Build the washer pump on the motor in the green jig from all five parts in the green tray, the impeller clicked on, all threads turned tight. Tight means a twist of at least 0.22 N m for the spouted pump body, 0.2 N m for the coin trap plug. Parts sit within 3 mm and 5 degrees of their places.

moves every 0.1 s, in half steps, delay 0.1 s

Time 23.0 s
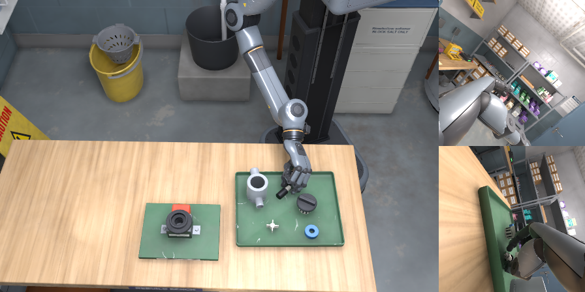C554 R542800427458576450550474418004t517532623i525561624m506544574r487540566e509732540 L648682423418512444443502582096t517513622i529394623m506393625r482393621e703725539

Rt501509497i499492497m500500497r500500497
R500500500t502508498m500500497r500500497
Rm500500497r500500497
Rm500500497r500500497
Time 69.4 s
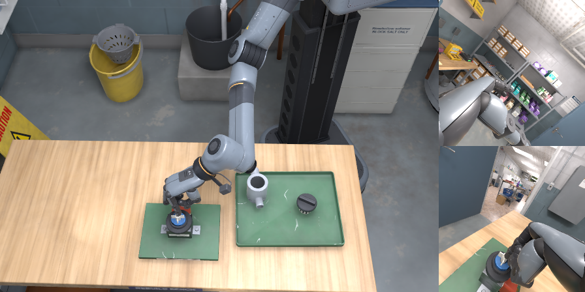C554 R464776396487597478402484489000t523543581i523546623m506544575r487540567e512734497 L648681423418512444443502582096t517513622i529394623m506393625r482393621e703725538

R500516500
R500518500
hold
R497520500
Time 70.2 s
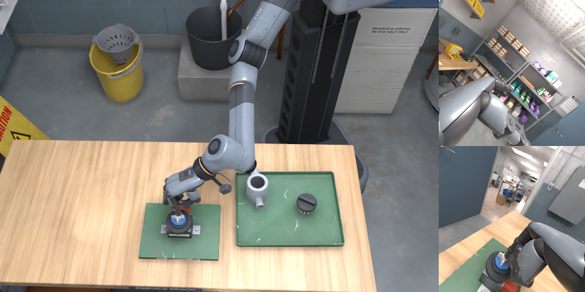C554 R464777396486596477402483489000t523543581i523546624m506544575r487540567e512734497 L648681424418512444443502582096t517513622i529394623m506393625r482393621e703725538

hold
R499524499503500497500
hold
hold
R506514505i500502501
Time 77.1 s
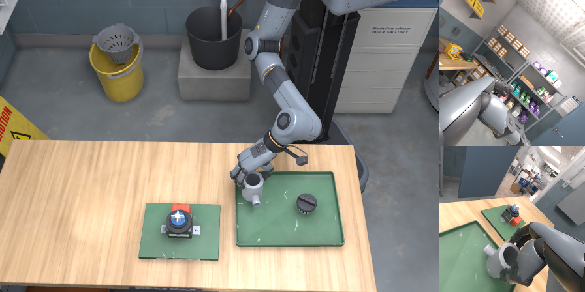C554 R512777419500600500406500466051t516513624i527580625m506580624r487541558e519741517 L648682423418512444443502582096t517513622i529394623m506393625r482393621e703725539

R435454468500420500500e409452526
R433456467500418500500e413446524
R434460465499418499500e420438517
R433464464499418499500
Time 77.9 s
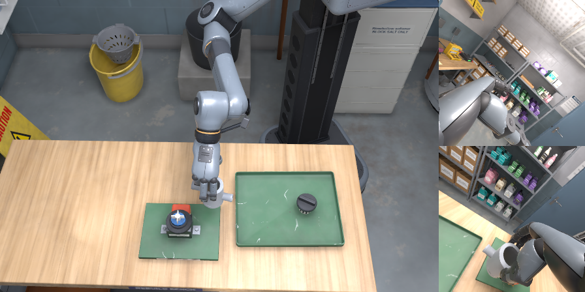C554 R483761404499600501499501400051t516513624i527580625m506580624r486542556e486712515 L648681423418512444443502582096t517513622i529394623m506393625r482393621e703725539

R432478462497434500500
R437484465497448500500
R448494472497468500500t505534492r500501500
R459502479500484500500
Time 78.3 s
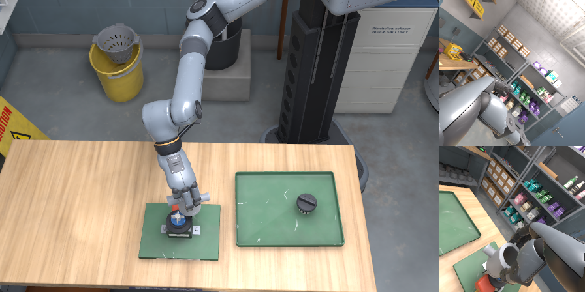C554 R468757396500600500542500409051t516513624i527580625m506580624r486542556e485705499 L648682423418512444443502582096t517513622i529394623m506393625r482393621e703725538

R474508487
R487512494
hold
R499502501
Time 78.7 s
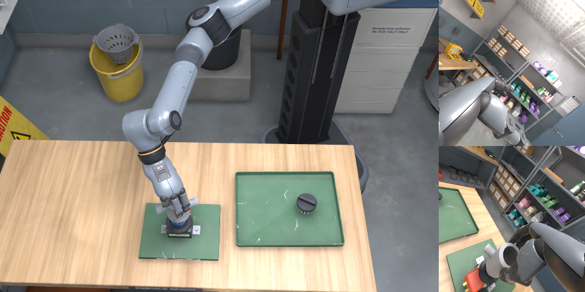C554 R463760394500600500546500411051t518513624i527580625m506579624r486543556e487704493 L648682423418512444443502582096t517513622i529394623m506393625r482393621e703725538

hold
R500498500499500501500
hold
hold
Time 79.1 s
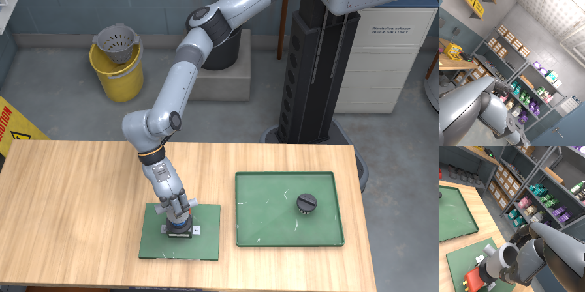C554 R463760394499600500546500411051t518513624i527580625m506579624r486543556e487705494 L648682423418512444443502582096t517513622i529394623m506393625r482393621e703725538

hold
R500500500
R497502497
R497506497
R499508499
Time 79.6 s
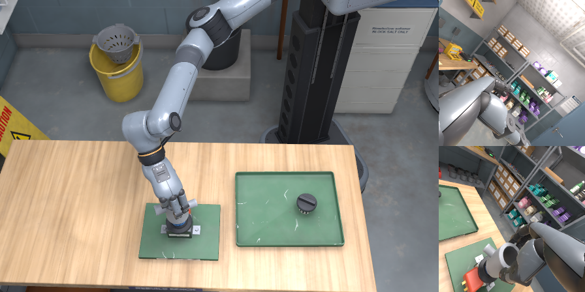C554 R463760393500600500546500411051t518513624i527580625m506579624r486543556e487705493 L648682423418512444443502582096t517513622i529394623m506393625r482393621e703725538

R500510500
R500510500
R500510500
R500510500
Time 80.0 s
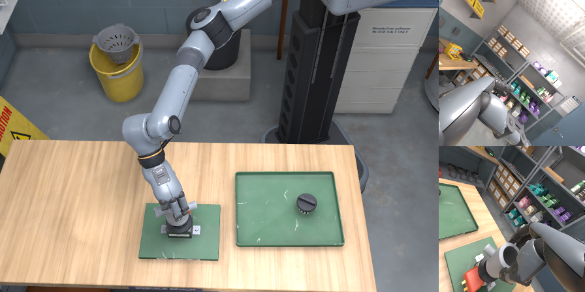C554 R463763393499600500546500411051t518513624i527580625m506579624r486543556e488705492 L648682423418512444443502582096t517513622i529394623m506393625r482393621e703725538

R501510501
R501510501
R500510500
R500510500
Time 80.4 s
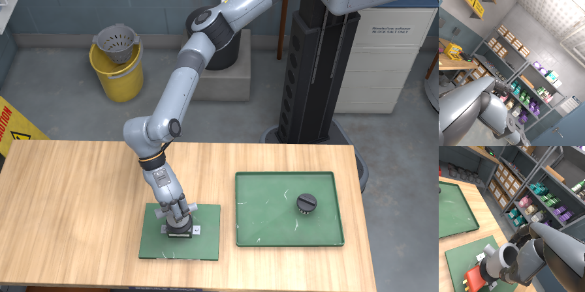C554 R463765393499600500546500411051t518513624i527580625m506579624r486543556e488706492 L648682423418512444443502582096t517513622i529394623m506393625r482393621e703725538

R500510500
R500510500
R500508500
R500510500
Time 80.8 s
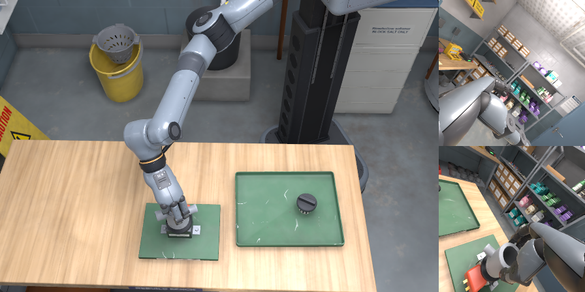C554 R463768393499600500546500411051t518513624i527580625m506579624r486543556e489707491 L648682423418512444443502582096t517513622i529394623m506393625r482393621e703725538

R501510501
R501512501
R500508500
hold
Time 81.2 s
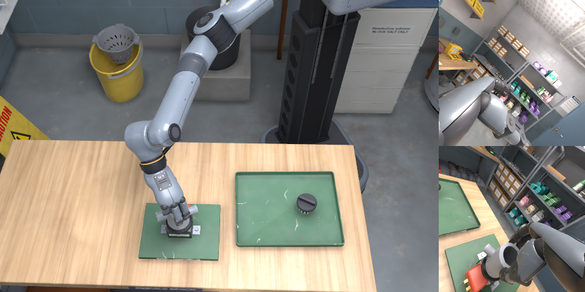C554 R463769393499600500546500411051t518513624i527580625m506579624r486543556e489707491 L648681423418512444443502582096t517513622i529394623m506393625r482393621e703725538

hold
R500508500501504499500
R500508500501516499500
R500508500500532500500
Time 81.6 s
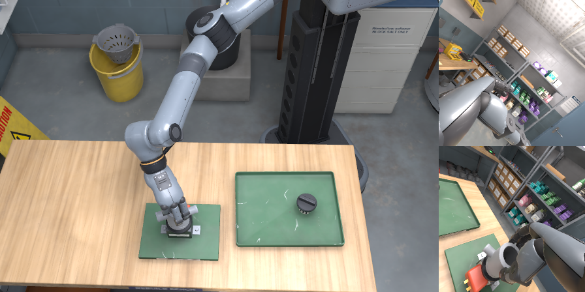C554 R463769393500600500542501409051t518513624i527580625m506579624r486543556e489708492 L648682423418512444443502582096t517513622i529394623m506393625r482393621e703725538

R500510500499550499500
R499510501499566499500t502534492
R500510503500578500500
R501510501501586499500
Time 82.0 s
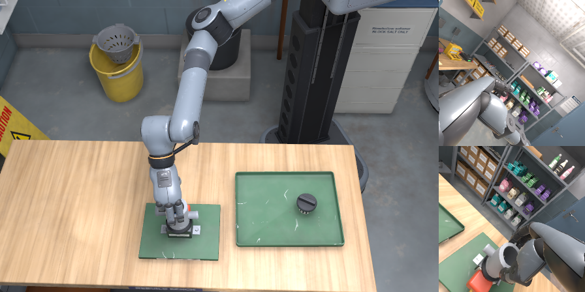C554 R463769394499600500497500400051t517513623i527580625m506579624r486543556e488711502 L648681423418512444443502582096t517513622i529394623m506393625r482393621e703725539

R500510500500590497500
R501510499499590499500
R501510499500584500500
R500508500500574500500
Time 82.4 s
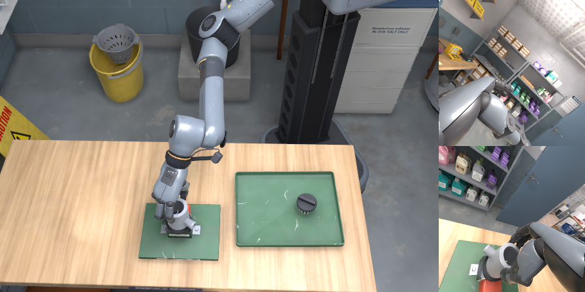C554 R463769394500600500442500418051t516513623i527580625m506580624r486543556e492718503 L648681424418512444443502582096t517513622i529394623m506393625r482393621e703725538

R500508500500556500500
R500508500500540500500
R500508500500522500500t505534492
hold
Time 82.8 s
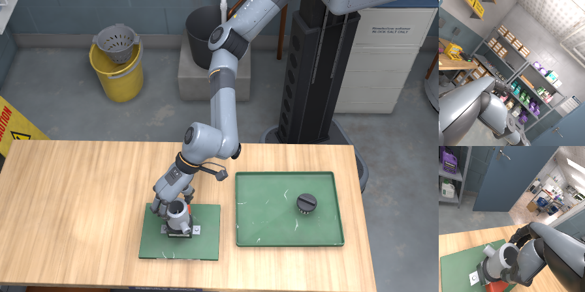C554 R463769393500600499416499446051t516513623i527580625m506580624r486543556e499723497 L648681423418512444443502582096t517513622i529394623m506393625r482393621e703725538

R500508500501502499500
hold
hold
R499502499
hold
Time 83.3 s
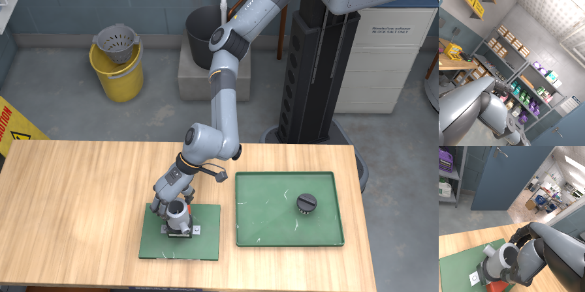C554 R463769393500600500416500446051t516513623i527580625m506580624r486543556e499723496 L648681423418512444443502582096t517513622i529394623m506393625r482393621e703725538

hold
hold
R500500500t506534492
hold
hold
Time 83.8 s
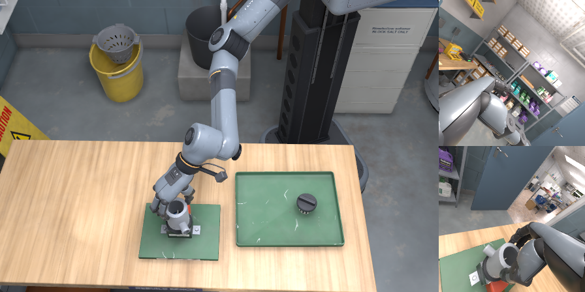C554 R463769394500600500416500446051t517513624i527580625m506579624r486543556e499723496 L648681423418512444443502582096t517513622i529394623m506393625r482393621e703725538

hold
R500500500
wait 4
Rt502520497i499490499m500491498
Rt500502500i500499500m500499500
Rt500499500i500501500m500501500
Rt500499500i500501500m500501500
Rt500499500i500502500m500502500
Rt500498500i500502500m500502500
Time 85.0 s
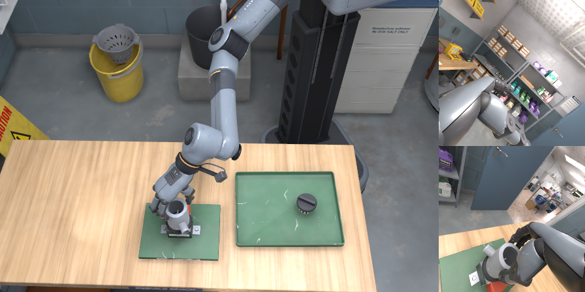C554 R463769394500600500416500446056t517510624i527583625m506582625r486543556e499723496 L648682423418512444443502582096t517513622i529394623m506393625r482393621e703725538

Rt500492500i501507500m500508500r500499503
Rt500494500r500499505
Rt500497500i500503500m500504500r500499505
Rt500501500r500499505
R503504494t500495500i501505500m500506500r500499505
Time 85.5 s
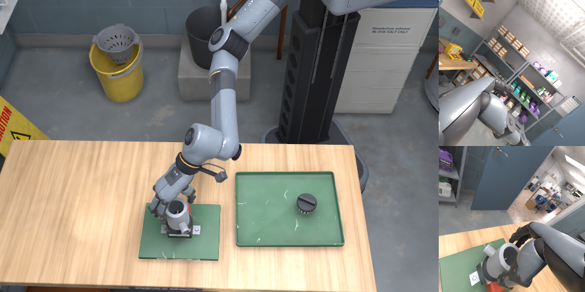C554 R463769393501600500416500446068t517504624i527589625m506589625r487542562e499723496 L648682423418512444443502582096t517513622i529394623m506393625r482393621e703725538

R509512484t499491500i501509500m500510500r500499504
R513514468m500508500
R510508453t500496500
R498502442
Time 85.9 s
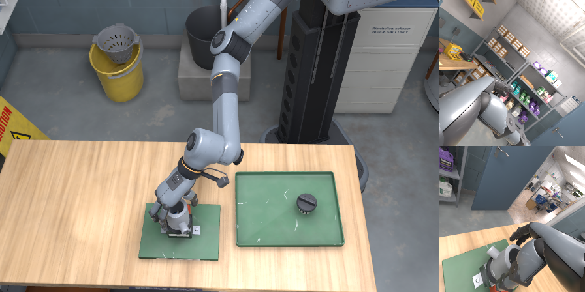C554 R465771389501600500416501446085t516496624i528597625m506597625r487541566e502723490 L648681423418512444443502582096t517513622i529394623m506393625r482393621e703725538

R481500437
R462498441
R444498455
R434498475
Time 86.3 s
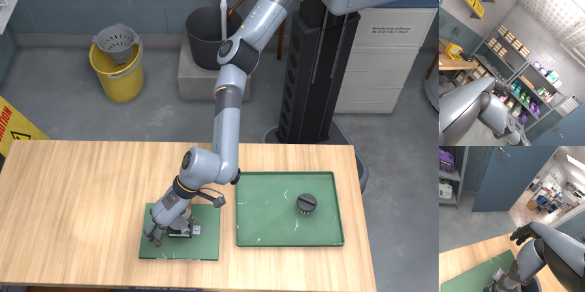C554 R459771376501600500416501446086t517495624i528597625m506598625r487541566e507715474 L648682423418512444443502582096t517513622i529394623m506393625r482393621e703725538

R428498497
R429498519
R435498539
R449500554
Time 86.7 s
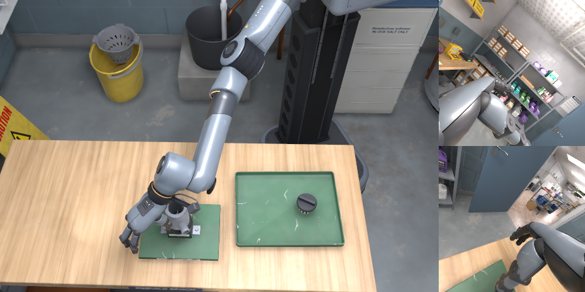C554 R444771376501600500416501446086t517495624i528597625m506598625r487541566e505710470 L648682423418512444443502582096t517513622i529394623m506393625r482393621e703725538

R469502564
R492502571
R515500573
R534498563e472526593
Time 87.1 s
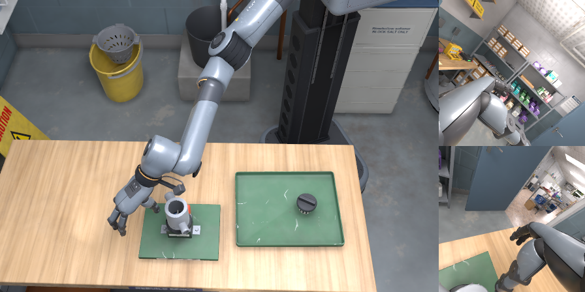C554 R439771391500600500416500446086t517495624i528597625m506598625r487541566e497717489 L647682423418512444444502582096t517513622i529394623m506393625r482393621e703725538

R552500550
R565502532
R573504512
R572502489t500498499
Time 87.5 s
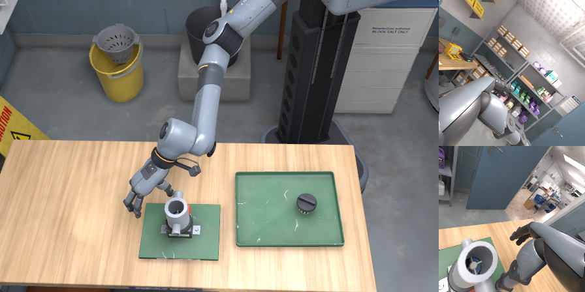C554 R451771400500600499416500446084t517497624i528597625m506598625r487541566e496722502 L648681423418512444443502582096t517513622i529394623m506393625r482393621e703725538

R566502468
R554502449
R535500437
R515500430
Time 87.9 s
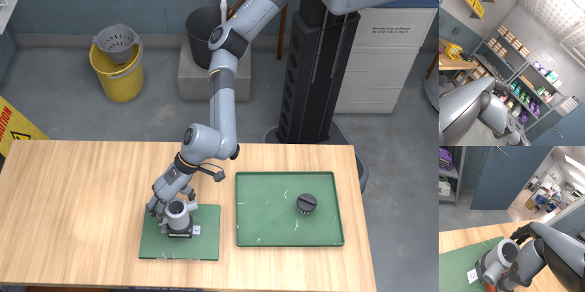C554 R464772392500600500416500446086t516495623i528597625m506598625r487541566e501723493 L648681423418512444443502582096t517513622i529394623m506393625r482393621e703725538

R493500427t501499500
R472500432
R453500444
R439500464t501502501
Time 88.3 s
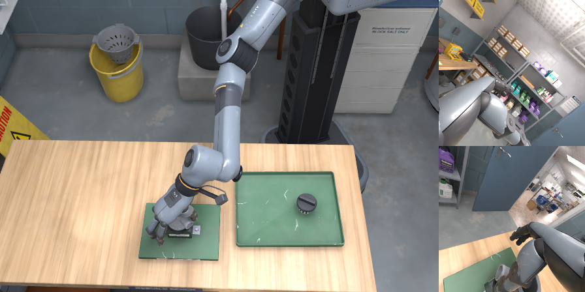C554 R461772377501600500416501446088t516493623i528597625m506598625r487541566e506717475 L648682423418512444443502582096t517513622i529394623m506393625r482393621e703725539

R428500484t501503501
R427500507t501504501
R431500529t501504501
R442502547t500504501
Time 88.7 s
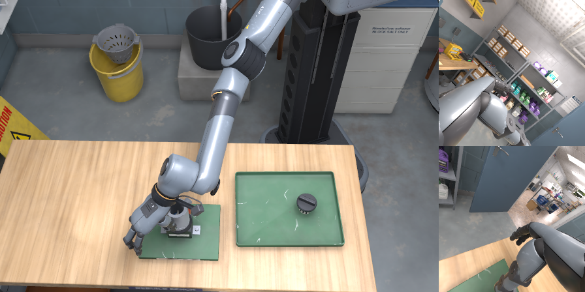C554 R446772375501600500416501446087t518494623i528597625m506598625r487541566e507710468 L648682423418512444443502582096t517513622i529394623m506393625r482393621e703725539

R456500560
R478502569
R501502574t498500500e454532601
R522500568
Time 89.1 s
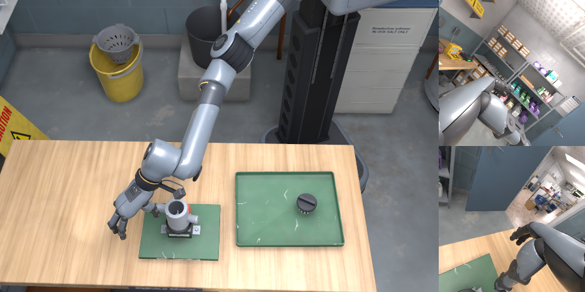C554 R439772388500600500416500446083t519498624i528597625m506598625r487541566e497716486 L647682423418512444443502582096t517513622i529394623m506393625r482393621e703725538

R535498556t498498499
R540500539t498498499
R535502524t498497499
R525494511t499497499
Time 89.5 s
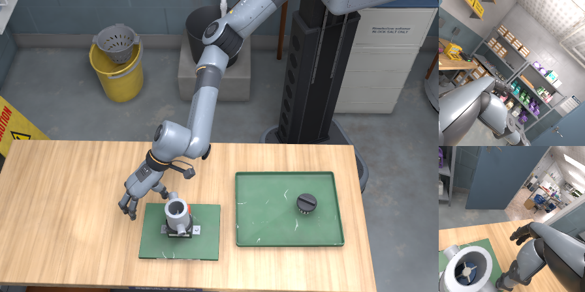C554 R446772399500600499416500446083t516498624i528597625m506598625r487541566e495720500 L648681423418512444444502582096t517513622i529394623m506393625r482393621e703725538

R511476502t500497500
R507466498t501504500i500496500m500495500
R511472497
R521484492t501504500i500496500m500495500
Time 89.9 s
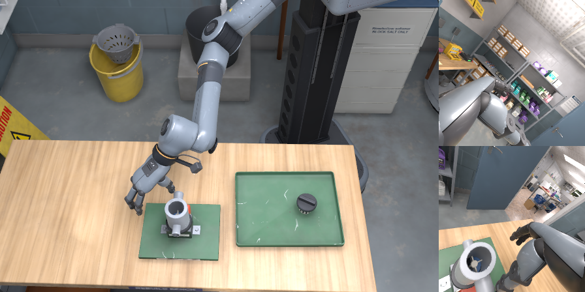C554 R449768400500600500416500446084t516496624i528596625m506597625r487541566e494720501 L648682423418512444443502582096t517513622i529394623m506393625r482393621e703725538

R535492483500498500500t500504500i500497500m500496500
R544500478500496500500t501500500i500501500m500499500
R548500476t500508500i500498500m500497500
R541500481501498501500t500501500i500500499m500499500
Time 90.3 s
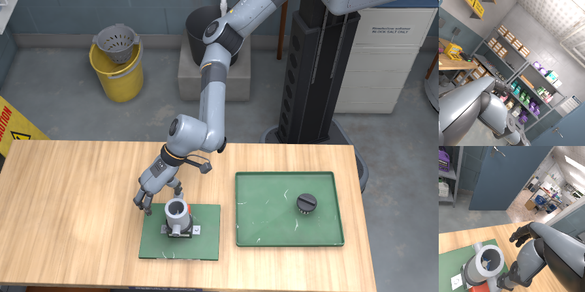C554 R457766396500600500416500445074t517502624i528593625m506591625r487541566e496721498 L648682423418512444443502582096t517513622i529394623m506393625r482393621e703725538

R530500487t500504500i500499500m500497500
R518500492t500498500i500499500m500501500
Ri500498500m500501500
Rm500501500
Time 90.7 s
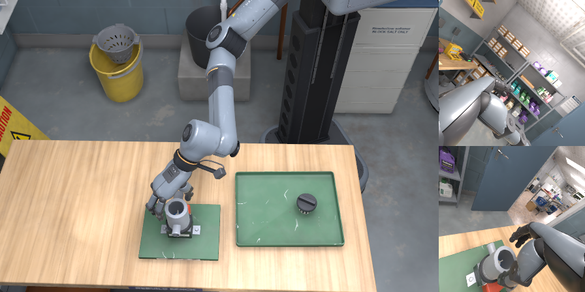C554 R462766393500600500417500444069t517505624i528591625m506590625r487541566e497722497 L648682423418512444443502582096t517513622i529394623m506393625r482393621e703725538

hold
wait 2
R500502500
R500508500
R500514500t500504500i499495500m500495500
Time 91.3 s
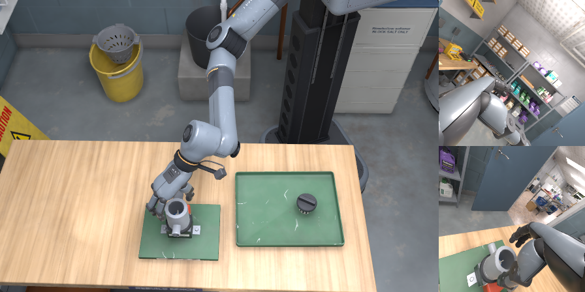C554 R462767393500600500417500444070t517504624i527590625m506590625r487541566e497722497 L648682423418512444443502582096t517513622i529394623m506393625r482393621e703725538

R500514500
R500512500i499495500m500495500
R501508499t500503500i500495500m500495500
R501506499t500503500i500495500m500495500
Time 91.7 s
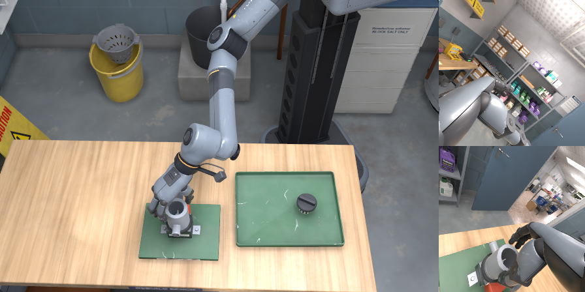C554 R462769393500600500417500444060t517507624i527583625m506584625r487541566e498722496 L648682423418512444443502582096t517513622i529394623m506393625r482393621e703725538

Rt500499500i500495500m500495500
Ri500495500m500495500
Ri500495500m500495500
Ri500501500m500495500
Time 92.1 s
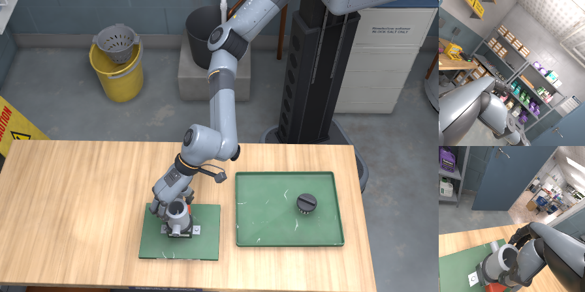C554 R462770393500600500417500444055t516506624i526578625m506578625r487541566e498722496 L648682423418512444443502582096t517513622i529394623m506393625r482393621e703725538

Rt501505500i500498500m500498499
Rt501518499i499492499m500493498r500500498
Rt502530496i499485498m500487496r500500497
R501500501500506500500t502533494i499484497m500485495
R499500501500518500500t503535493i499482496m500483495r500500497
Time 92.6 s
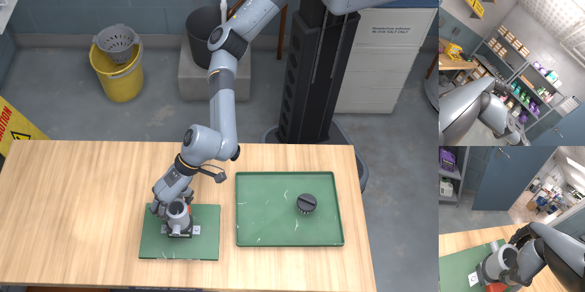C554 R462770393500600500417500445051t516510624i526578625m506577624r487541564e498723496 L648682423418512444443502582096t517513622i529394623m506393625r482393621e703725538

R499500501500534500500i498481496m500482495r500500497
R499500501500550500500
R499500501501562499500r500500497
R499500501501570499500
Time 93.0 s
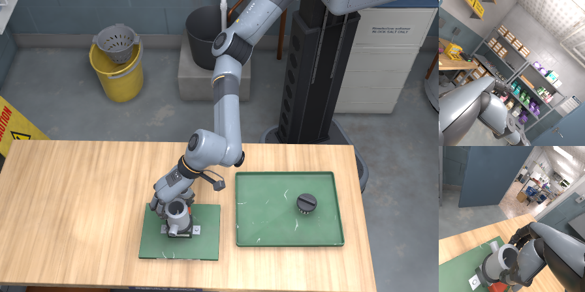C554 R462770393500600500406500466050t516510624i526577625m506576624r487541561e502724491 L648682423418512444443502582096t517513622i529394623m506393625r482393621e703725539

R499500501500574500500
R499500501500576500500r500501498
R501500501500572500500
R501500501500558500500
